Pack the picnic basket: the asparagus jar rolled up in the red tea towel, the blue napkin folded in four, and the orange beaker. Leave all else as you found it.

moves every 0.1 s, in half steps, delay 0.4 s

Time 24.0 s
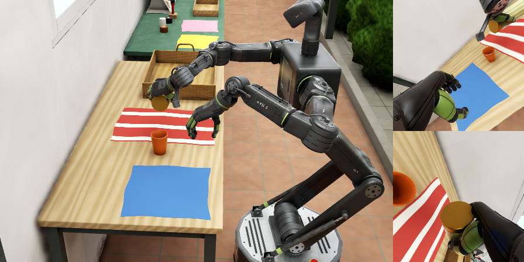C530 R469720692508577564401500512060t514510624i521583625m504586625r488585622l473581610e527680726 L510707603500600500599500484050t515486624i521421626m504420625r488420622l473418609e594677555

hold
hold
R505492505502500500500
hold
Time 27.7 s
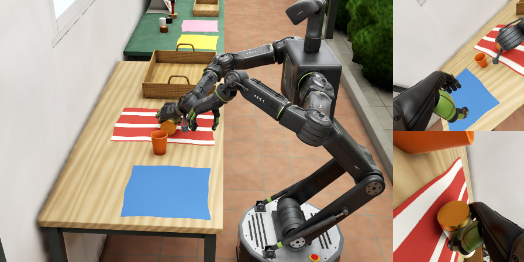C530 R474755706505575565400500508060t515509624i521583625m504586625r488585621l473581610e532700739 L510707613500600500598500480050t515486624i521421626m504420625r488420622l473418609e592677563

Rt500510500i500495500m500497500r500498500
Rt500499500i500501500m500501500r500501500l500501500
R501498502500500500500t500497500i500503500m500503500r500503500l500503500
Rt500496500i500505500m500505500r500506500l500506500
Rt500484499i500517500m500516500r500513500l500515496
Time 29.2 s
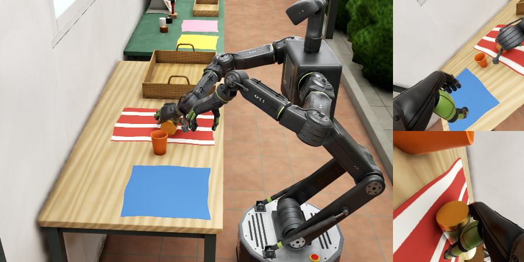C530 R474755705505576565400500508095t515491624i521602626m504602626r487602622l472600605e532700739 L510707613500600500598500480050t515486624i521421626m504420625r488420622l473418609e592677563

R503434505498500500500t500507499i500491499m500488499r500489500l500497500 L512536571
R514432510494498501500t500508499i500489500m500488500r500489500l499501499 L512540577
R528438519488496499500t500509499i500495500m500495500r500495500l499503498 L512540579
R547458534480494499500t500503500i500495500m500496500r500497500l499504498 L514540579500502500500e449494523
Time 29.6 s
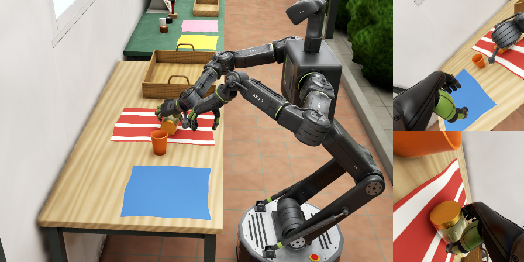C530 R475749705505576565400500508074t515503625i521593626m504592626r488592622l473587610e532698740 L511710618500600500598500480050t515486624i521421626m504420625r488420622l473418609e591677563

R565482547471494501500t500499500i500499500m500499500r500498500l499501498 L514540579e447496524
R572494552467492500500t500508500i500495500m500496500l499500498 L514540579e441498531
R572498552467492498500t500503500i500498500m500499500l500503498 L514540579
R574502553467492498500t500510499i500494500m500497500l500500499 L512540577500502500500
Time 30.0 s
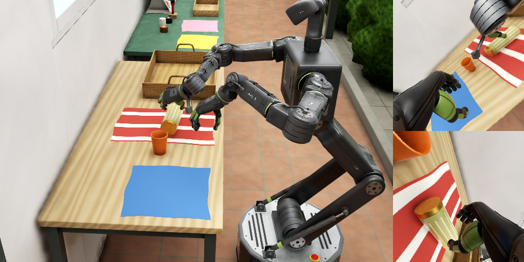C530 R480736709503582557400500505054t515512624i521582625m504581625r488582622l473582611e531691753 L513720637500600500598500479050t515486624i521421626m504420625r488420622l473418609e579677568

R576504553467492500500t500498500i500501500m500501500 L512542577
R578512554467492500500i500501500e562518610 L512542577
R580518554467492498500 L512540577
R581524557469492499500 L513538575500502502500
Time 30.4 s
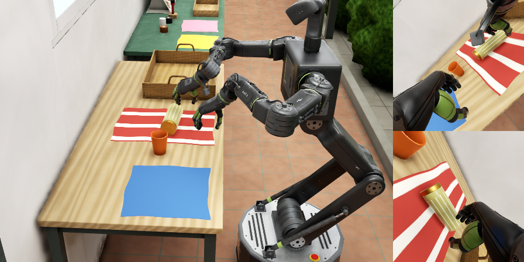C530 R493736718500592538400501499047t516516624i521579625m504578625r488580622l473584609e534694772 L515728652500600500598500478050t515486624i521421626m504420625r488420622l473418609e569676573

R576528553473494500500 L512536569e448518563
R560524541478494499500 L509528556e459514550
R539514524486496499500 L507518539e473512537
R520504511494498499500 L504508519502502500500e488504518
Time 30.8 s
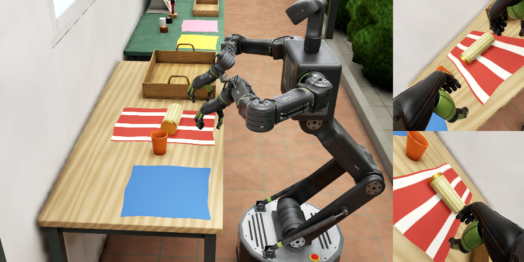C530 R510739729498599515400500493049t515515624i521579625m504579625r488580622l473582609e547698797 L517737668500600500597500478050t515486624i521421626m504420625r488420622l473418609e554680585

Le498506501
R500498498500500500500
hold
hold
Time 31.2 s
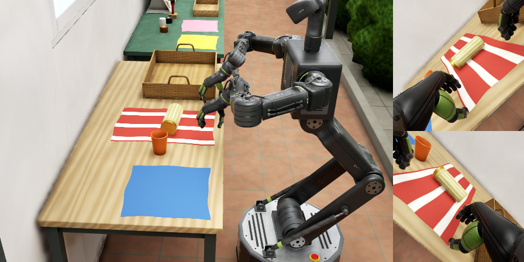C530 R521743737498600501401499489049t515515624i521579625m504579625r488580622l473582609e565700813 L518743680499600500597501477050t515486624i521421626m504420625r488420622l473418609e545683597

hold
hold
R500498498 L501498496
R499498496
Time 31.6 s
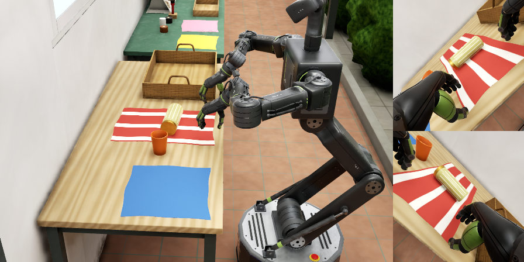C530 R521744737499600501401499489049t515515624i521579625m504579625r488580622l473582609e567699814 L518743680499600500597501476050t515486624i521421626m504420625r488420622l473418609e545684597

hold
hold
R502498500
hold
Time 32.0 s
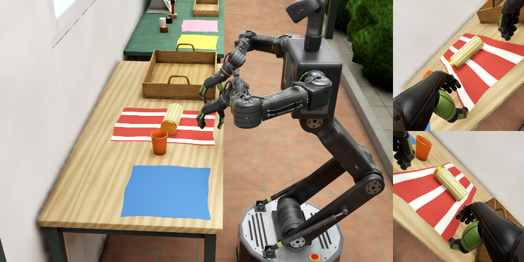C530 R521744737499600500401499489049t515515624i521579625m504579625r488580622l473582609e567699814 L518743679499600500597501476050t515486624i521421626m504420625r488420622l473418609e545684597

R502508499 L502506499
R502524499 L503524497
R502542499 L501544496
R502554499 L501556496
R500550498 L500552498
R500538500 L500538498
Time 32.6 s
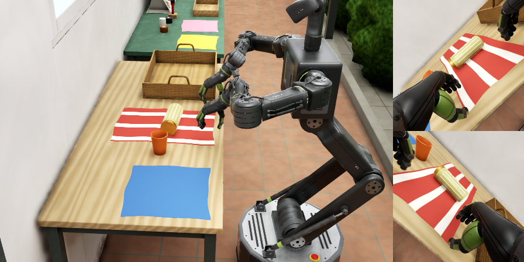C530 R521744736499600501401499489049t515515624i521579625m504579625r488580622l473582609e566700814 L518744679499600500597501476050t515486624i521421626m504420625r488420622l473418609e545684597

R502528500 L502528500e499514506
R504522499 L502522500e498510508
R502516499 L502516499e499506504
L502506499e500502502
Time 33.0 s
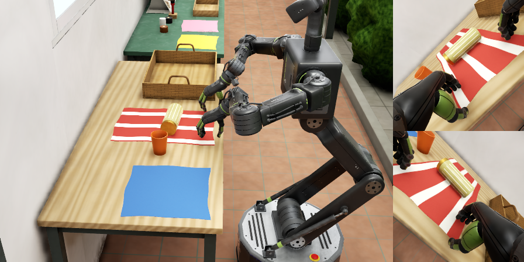C530 R521755736499600501401499489049t515515624i521579625m504579625r488580622l473582609e568705813 L518755679499600500597501476050t515486624i521421626m504420625r488420622l473418609e545691597

Le500502498
hold
hold
R502510500t500505500i500495500m500496500r500495500l500494500 L500508498t500495500i500505500m500505500r500505500l500505500
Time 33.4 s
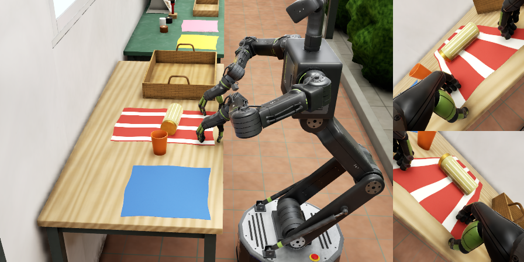C530 R520759736498600500401498489050t515514624i521579625m504579625r488580622l473582609e569707813 L518760679499600500597501476050t515486624i521421625m504420625r488420622l473418609e545693598

R500512500 L498512500
Ri500495500m500496500r500495500l500494500 Li500505500m500505500r500505500l500504500
R498512500i500495500m500496500r500495500l500495500 L498512500i500506500m500505500r500505500l500505500
Ri500495500m500496500r500494500l500494500 L496512499m500505500r500505500
R496512501t501501500i500495500m500496500r500494500l500495500 Lt501499500i500506500m500505500r500505500l500505500
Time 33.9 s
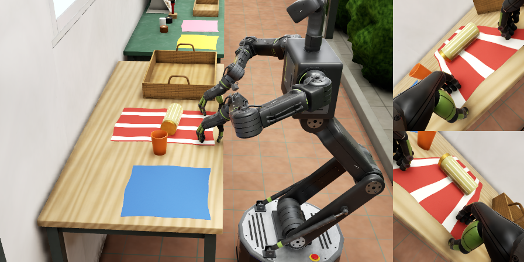C530 R520759736499600500401499489048t515514624i521577625m504577625r488577622l473579609e568707813 L518760679499600501597501476049t515486624i521423626m504422625r488423622l473421609e545694597

Ri500495500m500496500r500494500l500495500 L499512498i500506500m500505500r500505500l500505500
R498512500i500495500m500496500r500494500l500495500 L499512498i500506500m500505500r500505500l500505500
R500512500i500495500m500496500r500494500l500495500 L500512498i500507500m500505500r500505500l500505500
R500512500i500495500m500496500r500494500l500495500 L500512498i500507499m500505500r500505500l500505500
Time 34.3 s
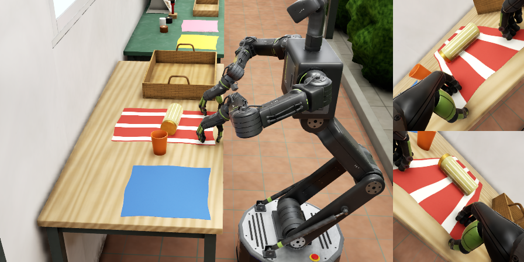C530 R520759736498600500401498489044t514513624i521574625m504573625r488570622l473571609e568707813 L517760679499600501597501476044t514486624i521427626m504428625r488429622l473427609e545694598

R500512500i500494500m500496500r500494500l500495500 L500512498i500502499m500505500r500505500l500505500
R500512500i500494500m500496500r500494500l500495500 L500512498m500505500r500505500l500505500
R500512500i500499500m500496500r500494500l500495500 Lm500505500r500505500l500505500
Rm500496500r500494500l500495500 L499510498m500505500r500505500l500505500
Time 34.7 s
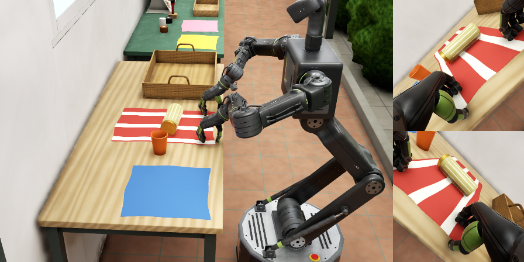C530 R519759736498600500401498489042t514511624i521570626m504568625r488563622l472565609e568707813 L516760679498600501597502476041t515488624i521431626m504433625r488435622l472433609e545694598

R502510500m500496500r500494500l500495500 L499510498m500505500r500505500l500505500
R500508500m500496500r500494499l500495500 L498508500t501486499i500503499m500501499r500498500l500498500
R498508501m500495500r500494499l500495500 Lt502472495i500510497m500504498r500497500l500497500
Rm500495500l500495500 L499506498t503459489i499517495m500507497l500498500
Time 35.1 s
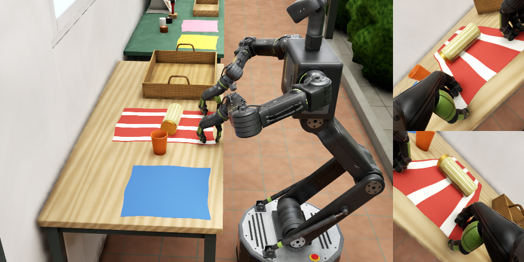C530 R518759736498600500401498489038t515511624i520567626m504563625r488555622l472559609e568707812 L516760679499600501597501476038t515489624i521433625m504439625r488442622l472439609e545693598

R500506500m500495500l501496500 Lt504462487i499517494m500509496r500501500l500501500
Rm500495500 Lt502478491i500513496m500509498r500505500l500505500
Rm500495500 L500498498t502483493i500513496m500508498r500506500l500506500
Rt500514499i500497499m500499499r500509500l500506500 L502498499t502482492i500514495m501509498r500506500l500506500
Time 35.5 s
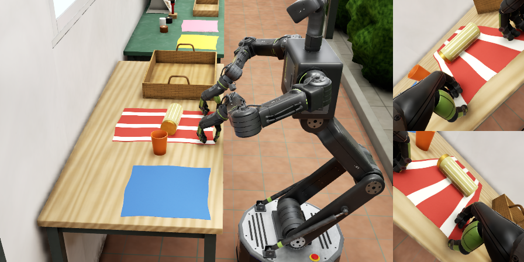C530 R518759736498600500401498489035t515511624i520566625m504558625r487548621l472553609e567707812 L516760680500600500597501476017t516473622i521440623m504443624r488441622l472439609e544693598

Rt502529495i500489497m500496498r500508500l500507500 Lt502480491i499516495m501509498r500505500l501505500
Rt503541488i500482494m500492496l500505500 Lt502479490i498517494m501509497r500504500l501504500
R501504502t504538486i500482494m501489496r500500501l500501500 Lt501478489i497518493m500510496r500504500l500504500
Rt503523490i499486495m501489496r500496500l500497500 Lt502476488i499519492m500509496
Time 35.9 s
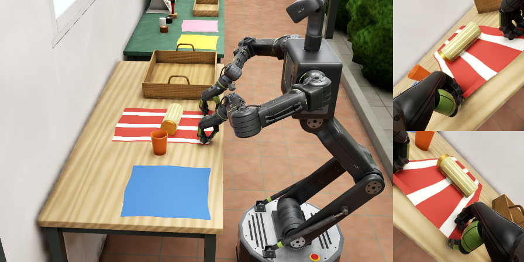C530 R517759736498600500401498489031t515513624i520566625m504554625r488547621l473550609e567707812 L515760679499600500597501476000t517458619i521445623m504450622r488446622l472444609e544694598

Rt503522490m501488496r500495500l500496500 Li499520492m502509497
R504502499t503524488i499485494m500487495r500495500l500495500 Lt501475488i497520492
Rt503526488i501484494m500486495r500496500l500496500 Li499522491m502506498
Ri501484494 Lt502473486i498522490
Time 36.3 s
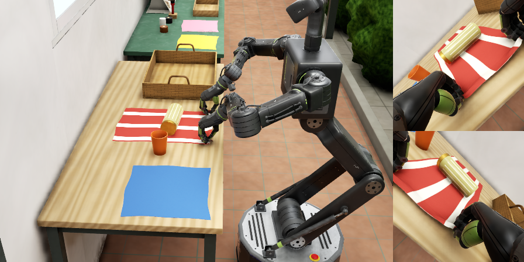C530 R517759736498600500401498489000t516539620i521554622m505552624r487554622l473555609e567707812 L515760680499600501597501476000t518458620i523446624m503456622r488452622l472450610e544694598

Rt503528487i498484493m500486494 Li498523490
Rt502530486i493486495 Lt502472486
Rt502530485i493486494
Ri494485493 Lt501471485i496523489
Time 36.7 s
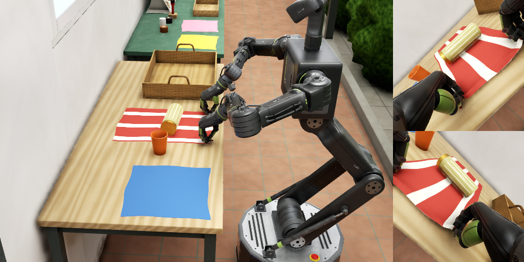C530 R517759736498600500401498489000t518538622i525551623m503549625r487548622l472550609e567707812 L515760680499600501597501476000t518458621i521446626m504458623r488453622l472451610e544693598

R506500501t501531484i493485492 L502500499i496524489
R506488501i495484492 L502488499t501471484
R500472500i497483491 L498472500
R494458499i496482491 L491454502t501471484i496525488
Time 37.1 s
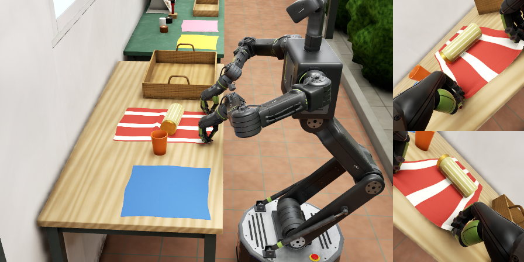C530 R517759736498600500401498489000t519538622i526550624m506548626r487547621l472549609e567707812 L515760680499600501597502476000t519459622i522447626m504459623r488453622l472451610e545693598

R488448499e487472501 L479444503
R477442503 L466440504
R470442503 L462442503e495462505
R475452500e490488500 L466452504e496466507
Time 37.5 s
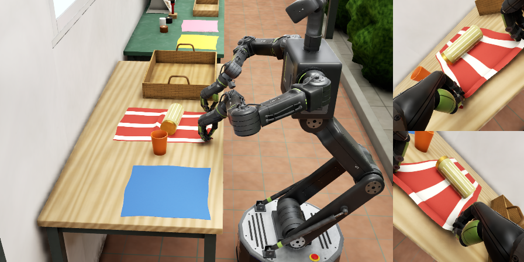C530 R517755736499600500401499489000t517539622i521551625m506547626r487547621l472549609e567706812 L514756680499600500597501476000t519458622i522446627m504459623r488453622l472451610e544692598

R484464500e490486498 L477464503
R494482499500500500500 L492482500
hold
hold
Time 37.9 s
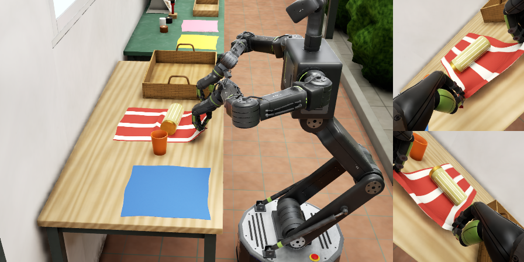C530 R512744736499600501401499489000t517539622i523551625m506547626r487547621l472549609e564700812 L507744680499600500597501476000t519458622i522446627m504459623r488453622l472451610e544685599

hold
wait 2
R502500499 L502500499
hold
hold
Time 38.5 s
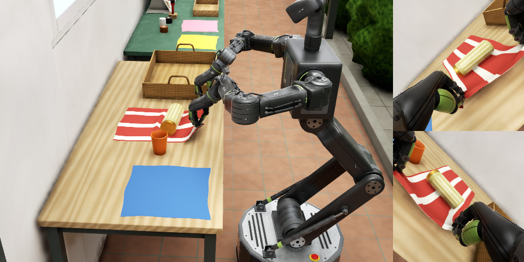C530 R510741736499600500401499489000t517539622i523551625m506547626r487547621l472549609e563698811 L505741681499600500597501476000t519458622i522446627m504459623r488453622l472451610e543681599

hold
R489480502 L485482501
R473462502 L468464503
R454454503t502530485 L453454505
R443458505 L445456507
R437464507 L437464507
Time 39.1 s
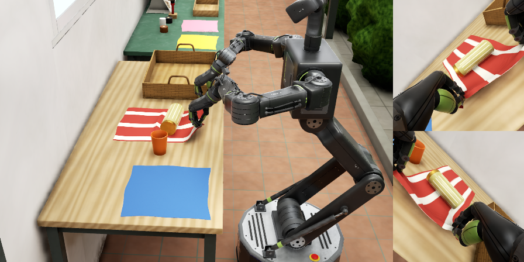C530 R510741736499600500401499489000t517539622i523551625m506547626r487547621l472549609e563698811 L505741681499600500597501476000t519458622i522446627m504459623r488453622l472451610e543682599

R433472506t502530484i496481491 L432472508e487486530
R433486506 L430484510e486490532
R433496506 L432496508
R435510507i497480490 L435508507
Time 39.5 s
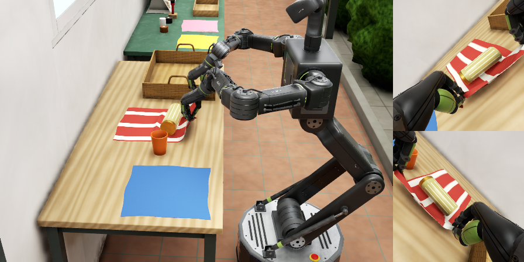C530 R501733737499600501401499489000t518540622i523551625m506547626r487547621l472549609e559695809 L495733682500600500597501476000t519458622i522446627m504459623r488453622l472451610e542678602

R439518506 L438518508
R447526506e482506479 L445528505
R453530505 L452532505
R460536505 L460536505
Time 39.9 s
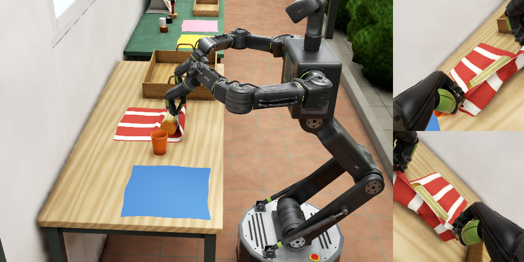C530 R485730739499600501401499489000t517540622i522551625m506547626r487547621l472549609e554694804 L480730684500600500597500476000t519458622i522446627m504459623r488453622l472451610e539676609

R468540503 L468538505
R477538501 L475540502
R483540502 L482540500
R489538502 L490538500
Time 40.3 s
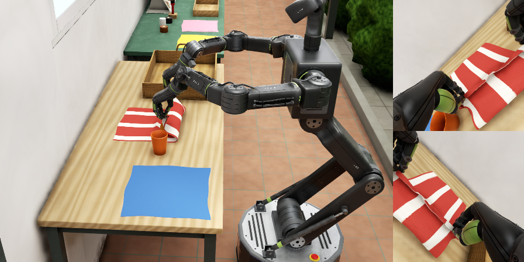C530 R473736740499600501401499489000t517540622i520551625m506547626r487547621l472549609e550696800 L467736685500600500597500476000t519458622i522446627m504459623r488453622l472451610e536681617

R496534499 L496536499e500516510
R502530499 L500530498
R504526499 L507526498
R504516499 L507518498
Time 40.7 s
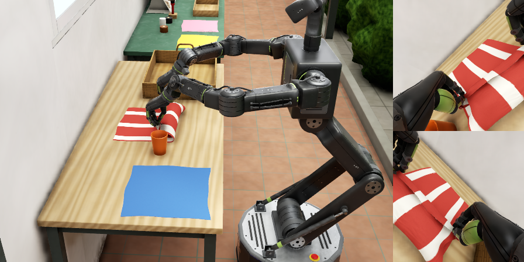C530 R467745741499600501401499489000t517540622i520551625m506547626r487547621l472549609e548700796 L460745686500600500597500476000t519458622i522446627m504459623r488453622l472451610e534687622

R504504501
R504500501500500500500
hold
hold
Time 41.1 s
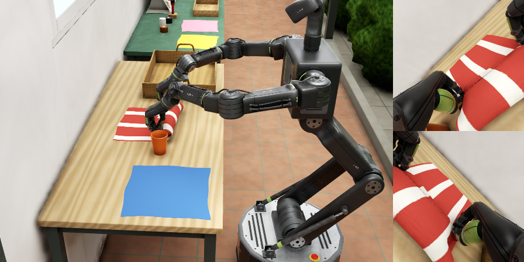C530 R466752741499600500401499489000t517540622i520552625m506547626r487547621l472549609e548704795 L460753686499600500597501476000t519458622i522446627m504459623r488453622l472451610e534690623

hold
Rt502527487i499482491m499491494r500502500l500501500 L502498499t500474487i497523490m501503498r500499500l500499500
Rt500512495i500495497m499503498r499508501l498508501 Lt498489495i498508497m500493501r499492500l500494500
Rt499493501i500511500m498515500r499516501l499518501 Lt497509501i499492499m499479503r499482500l499484501
Rt497484502i500516500m497520500r500517500l500517500 Lt497518503i500486499m500475503r500480500l500477500
Rt497480503i500516500m498517500l501511499 Lt496522503i500485498m501478501l501484499
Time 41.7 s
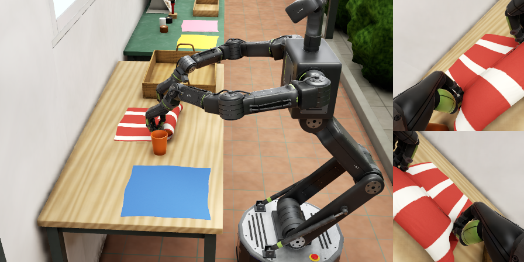C530 R466753741499600500401499489000t517540622i520552625m506547626r487547621l472549609e548704796 L460753686499600500597501476000t519458622i522446627m504459623r488453622l472451610e534690623

Rt499488502i500509500r501509499l501507499 Lt498513501i500490499m501489500r501493500l501494499
Rt500496500 Lt500504500i500497500m500496500l501499499
Rr500503500 Lt500499500
Rt500501500i500499500 Ll500499500
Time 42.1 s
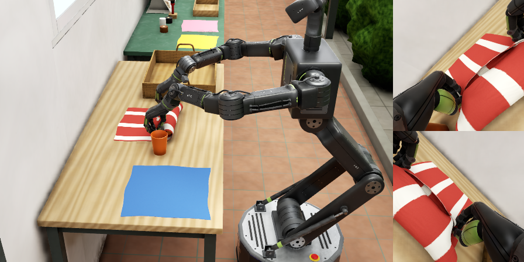C530 R466753741499600500401499489017t515531624i521564625m505564626r487563622l472566610e549704796 L460753686500600500597500476017t516469624i521436626m503437625r487434622l471432610e534690623

Rl500501500
hold
R502496499
hold
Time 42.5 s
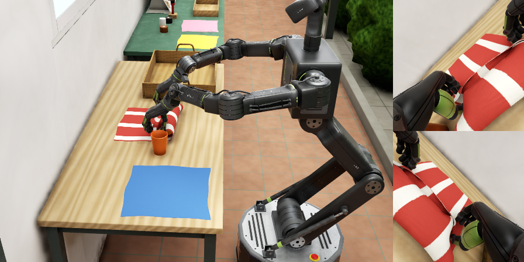C530 R466753741499600500401499489031t515524624i521570625m504570625r488570621l472571609e549704796 L460753686499600500597501476031t515476624i521430625m504430625r488430622l473429609e534690623

hold
R500488500 L500488498
R497470503 L497468495
R496452507 L494448490
R496444509e493470502 L493440488
R496438507 L498436481
R497432503 L512434468
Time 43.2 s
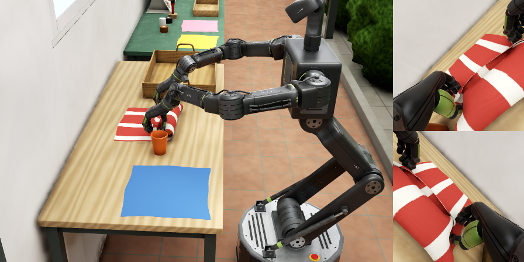C530 R466752741499600500401499489030t515524625i521569625m504570625r487570621l472572609e549703796 L460752686499600500597501476030t515475624i521430626m504430625r488430622l472428609e534690623

R505424497 L532442452500498500500e518464443
R513420489500502502500 L554456439
R518422484501508504500 L566464432
R527436484502514507500 L571468429500498498500
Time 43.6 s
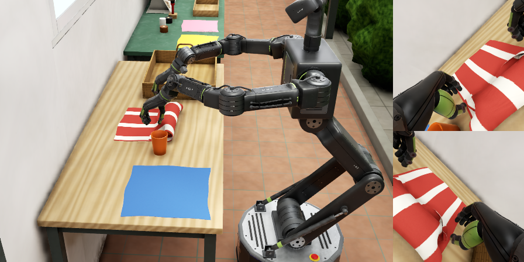C530 R465741743499600500401499489030t515524625i521569625m504570625r487570621l472572609e548698797 L458741684499600500597501476030t515475624i521430626m504430625r488430622l472428609e534685621

R532452485503518511500 L569468428
R536472488503524515500 L569468428
R537486490502526517500 L569470428e556482429
R537492490504526517500 L570470431500498500500
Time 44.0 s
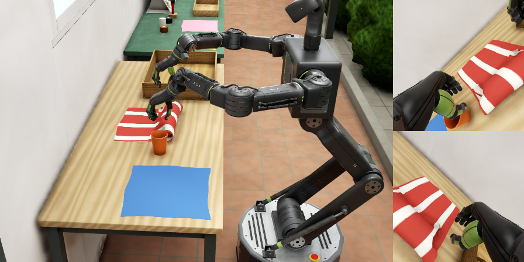C530 R466725742497600500400497492030t515524625i521569625m504570625r487570621l472572609e547691797 L468730672499600500597501477030t515475624i521430626m504430625r488430622l472428609e540678605

R537494492504526517500 L570468431
R537494490503526515500e494498492 L568468430499498498500
R537494492503526515500 L569470428
R535492492504526517500 L568470430
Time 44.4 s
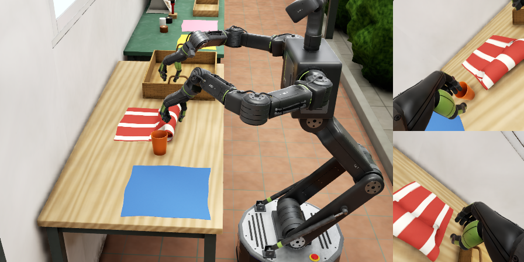C530 R474718739485599504402485510030t515524625i521569625m504570625r487570621l472572609e548690798 L485723655499600501598501478030t515475624i521430626m504430625r488430622l472428609e556674584

R531496493503522515500 L560472438
R524496493502518511500 L546478454500498498500
R515496497502512507500 L529486472
R506498499 L513492489
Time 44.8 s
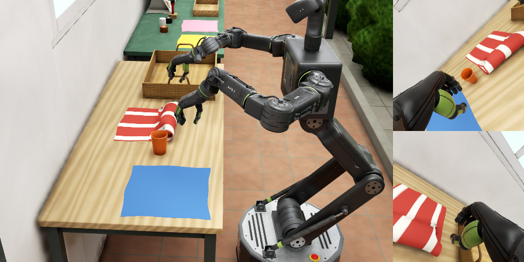C530 R481717738475597509407474527030t515524625i521569625m504570625r487570621l472572609e547690797 L498717642499600500598501480030t515475624i521430626m504430625r488430622l472428609e568674574

hold
hold
hold
hold
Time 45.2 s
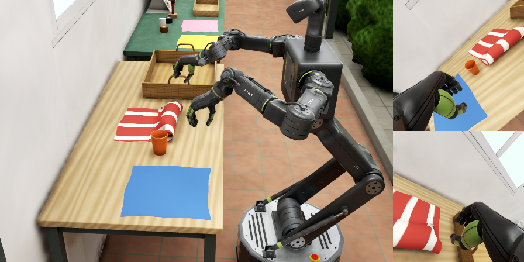C530 R485716736468594514414465538029t515524625i521569625m504570625r487570621l472572609e544691794 L508713631500600501598500481030t515475624i521430626m504430625r488430622l472428609e580675567

hold
R503498503 L501496504
hold
hold
L504498501
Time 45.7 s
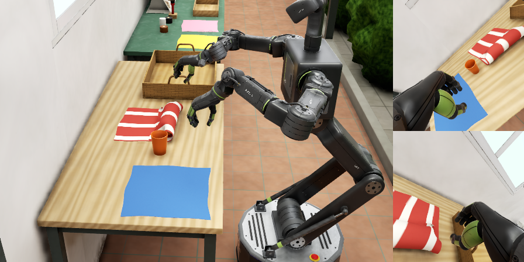C530 R485716737468594515415465538029t515524625i521569625m504570625r487570621l472572609e544691793 L508713631500600501598500480030t515475624i521430626m504430625r488430622l472428609e581675567

hold
hold
B500498509
B499493526
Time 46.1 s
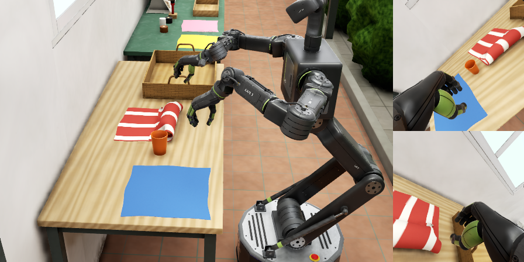C530 R485716737468594515415465538029t515524625i521569625m504570625r487570621l472572609e544691794 L508712631500600501598500480030t515475624i521430626m504430625r488430622l472428609e580675567

B499488544
L503496505 B499485555
B499484558
B499485556
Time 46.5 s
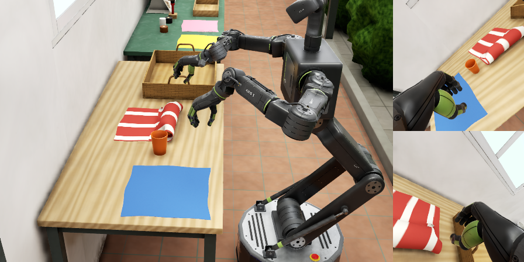C530 R485716735468594514414465537029t515524625i521569625m504570625r487570621l472572609e544691793 L510713629500600501598500482030t515475624i521430626m504430625r488430622l472428609e581675567

B500488545
B500493529
hold
hold
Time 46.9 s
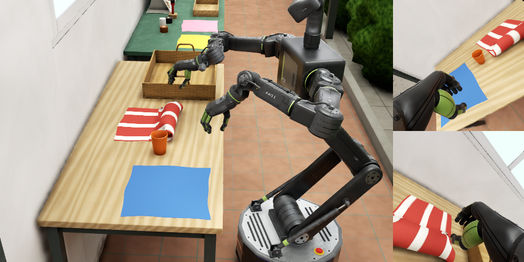C530 R480716719466594508409465522029t515524625i521569625m504570625r487570621l472572609e530691786 L522712619500600500600500499030t515475624i521430626m504430625r488430622l472428609e601675569

hold
hold
hold
hold
